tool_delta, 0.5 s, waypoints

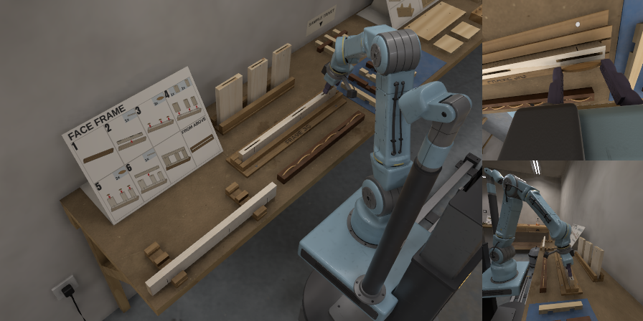R 292 1066 1229, -17 97 18, 72 0 70, 51. Base. Camera 1158, 0 76 65, 100 0 0

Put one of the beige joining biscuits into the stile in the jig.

R505499506500501500495 B500500500
